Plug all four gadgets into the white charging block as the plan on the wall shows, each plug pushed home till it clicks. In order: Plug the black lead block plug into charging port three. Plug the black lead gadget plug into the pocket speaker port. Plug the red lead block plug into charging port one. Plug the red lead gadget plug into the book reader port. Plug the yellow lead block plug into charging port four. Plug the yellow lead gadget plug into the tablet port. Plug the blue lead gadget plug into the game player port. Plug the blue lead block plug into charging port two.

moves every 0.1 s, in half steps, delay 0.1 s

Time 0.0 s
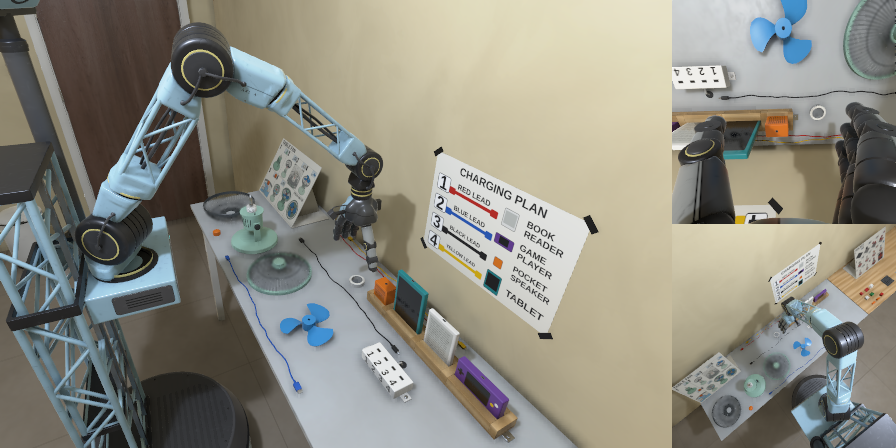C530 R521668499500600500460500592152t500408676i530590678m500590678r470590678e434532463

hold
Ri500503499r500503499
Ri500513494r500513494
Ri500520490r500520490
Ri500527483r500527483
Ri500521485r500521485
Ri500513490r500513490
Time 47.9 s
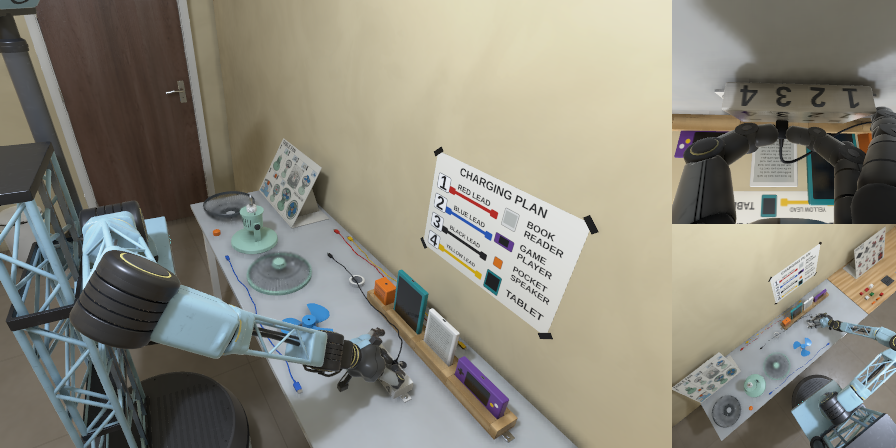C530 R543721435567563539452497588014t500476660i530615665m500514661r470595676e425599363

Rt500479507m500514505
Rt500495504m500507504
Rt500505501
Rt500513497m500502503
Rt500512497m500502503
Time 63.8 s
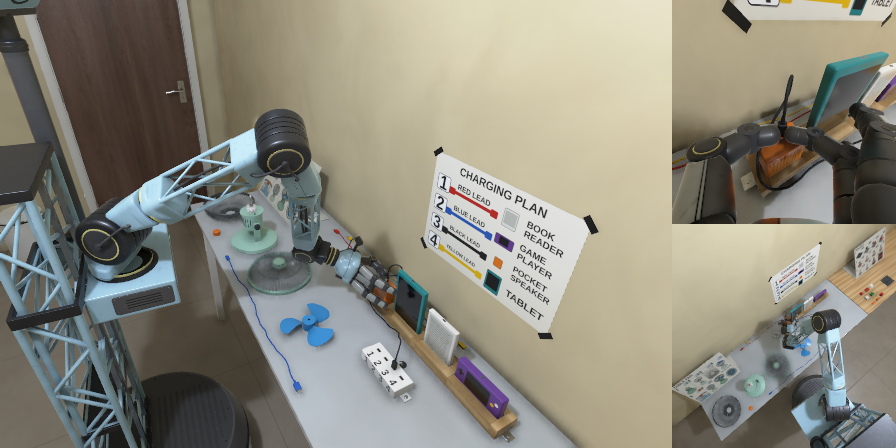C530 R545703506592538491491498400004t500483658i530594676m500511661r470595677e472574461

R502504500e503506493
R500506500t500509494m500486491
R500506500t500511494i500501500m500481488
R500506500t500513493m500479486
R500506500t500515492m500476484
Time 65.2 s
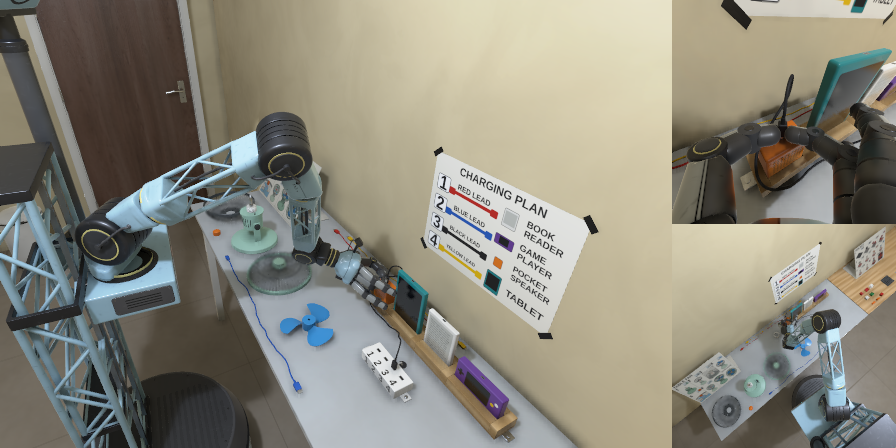C530 R545704506592537491491498400004t500484658i530595676m500511661r470595677e473575461

hold
R502508498
hold
R502510500
hold
R500512498
hold
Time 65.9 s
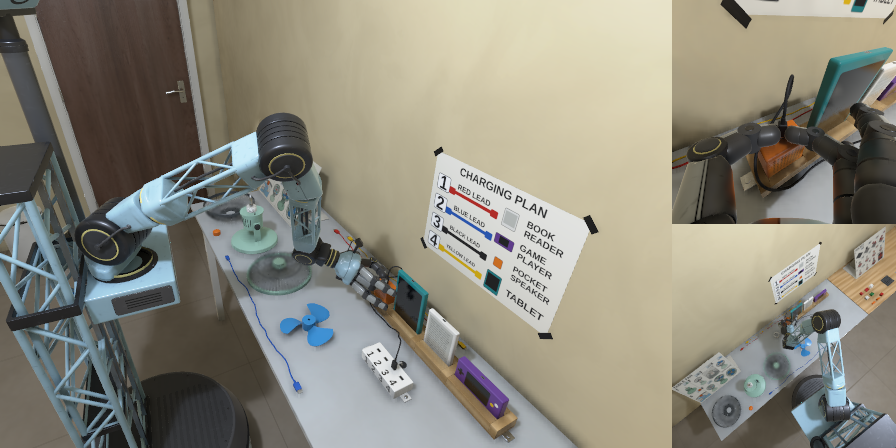C530 R545704506592537491491498400004t500484658i530595676m500511661r470595677e473576461

hold
R502514500
hold
R502512498
R500508498
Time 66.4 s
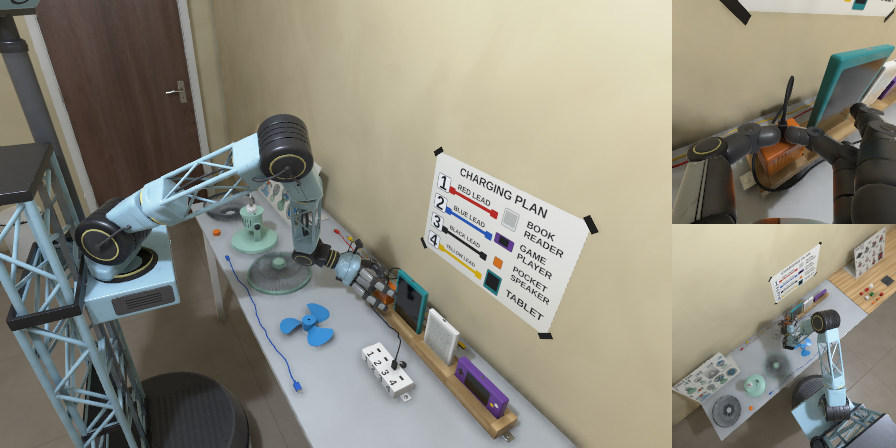C530 R545705506592537491491498400004t500484658i530595676m500511661r470595677e474576461

R500510498
hold
R502512500
hold
R500514498
hold
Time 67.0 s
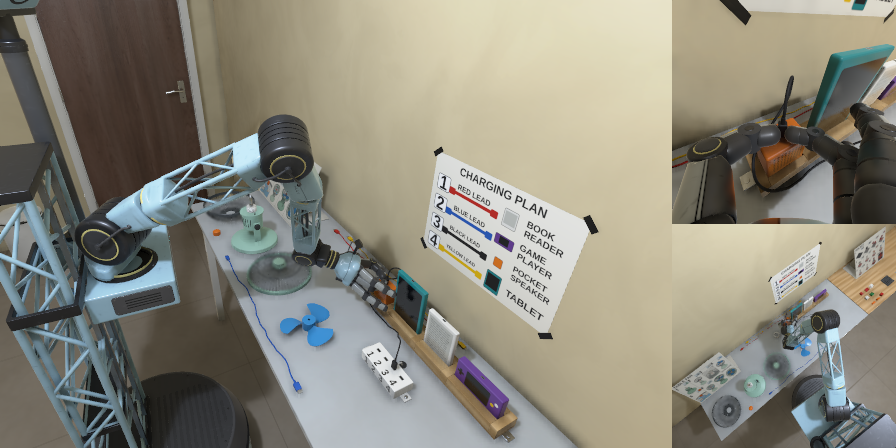C530 R545705506593537491491498400004t500484658i530595676m500511661r470595677e474577461

hold
hold
hold
R502512500
hold
hold
hold
R502514498
hold
hold
R502516500
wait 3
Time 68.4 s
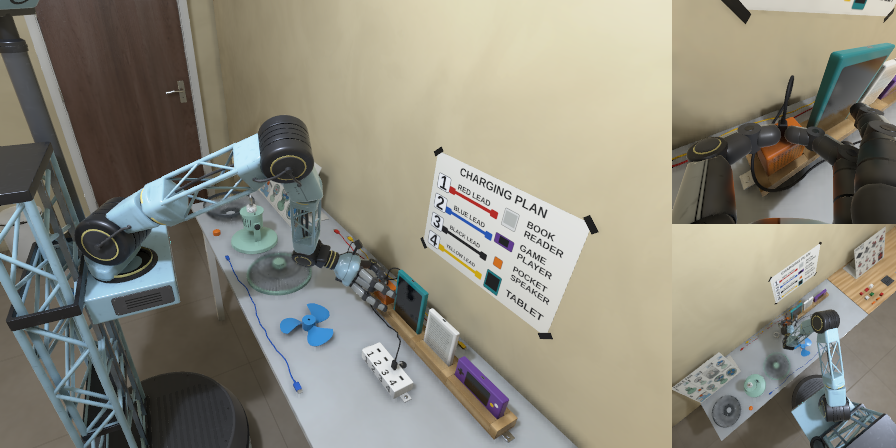C530 R545706506593537491491498400004t500484658i530595676m500511661r470595677e474577461

hold
hold
hold
hold
hold
R504514499
hold
hold
R502516500
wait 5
R504510499t500516490i500502499m500474482r500503498e503504493
R504504499t500507495i500514493m500488490r500514492e500500492
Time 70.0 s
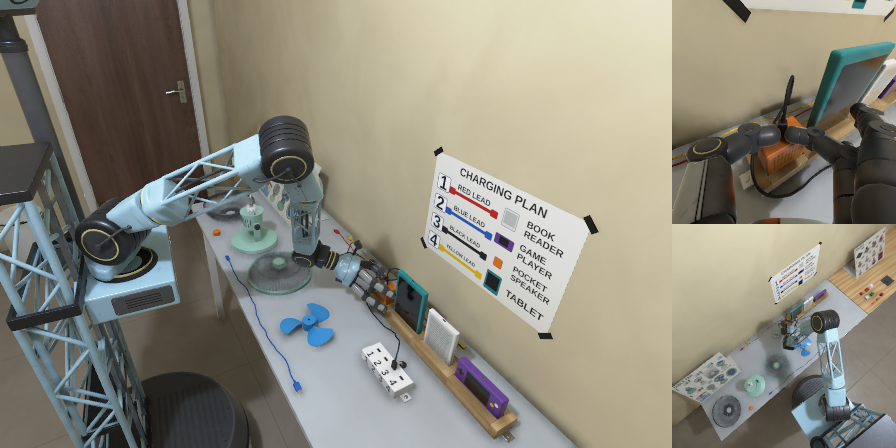C530 R545706506593537491491498400004t500484658i530595676m500511661r470595677e474577461

R502502500t500497498i500521487m500504497r500517491
R502500500t500493500i500524484m500511499r500522486
Rt500492501m500512501r500517487
Rt500492502i500509492m500508502r500512490
R492500500t500494501m500502501
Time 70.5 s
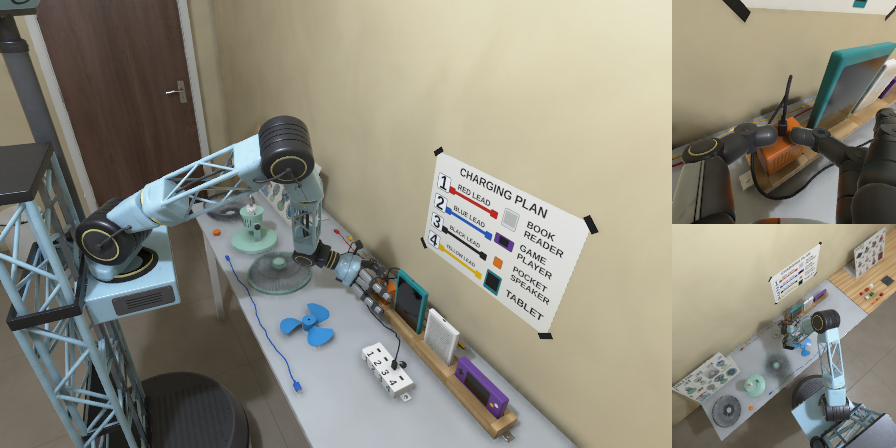C530 R545706506592538491491498400020t500478658i530623659m500521660r470620660e474577461

R480500500i500502498
R461500500i500505496
R445500501t500501500e499496504
R443500502t500502500i500503497e500498502
R453500502t500503500e502500502
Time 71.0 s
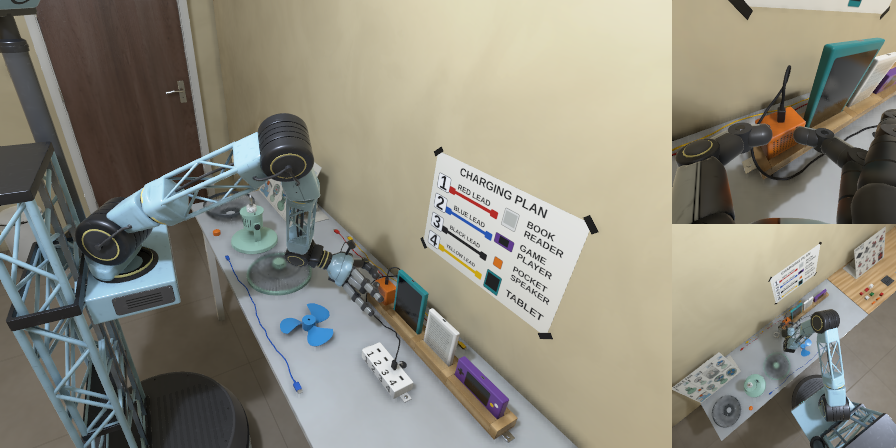C530 R536706506592538491491498400024t500474658i530625657m500522660r470624657e473576462

R476500501500500500500t500502500e501500504
hold
R500500500
hold
hold
R482478504504502501500t500498500m500502500
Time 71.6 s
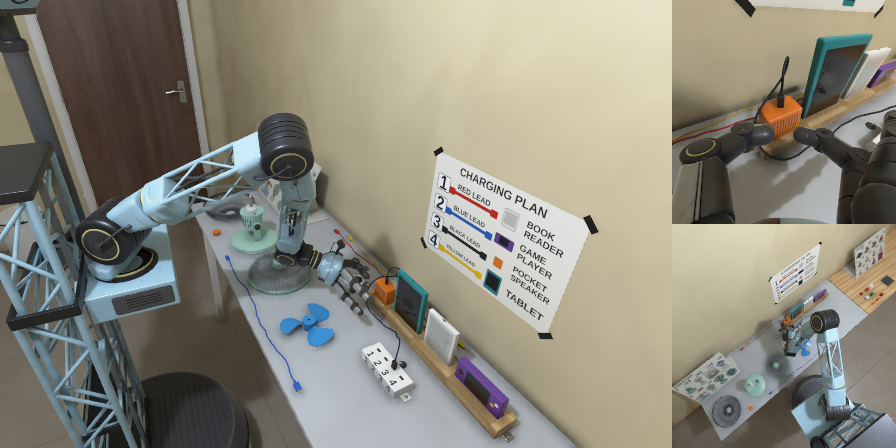C530 R531706506592538491491498400022t500476658i530625657m500522660r470624657e473576462

R467460509509502502500
R463458518520506506500e476462483
R469474525530510508500e484474471
R477486527535512509500e489488470
R480492529535512511500e492494471
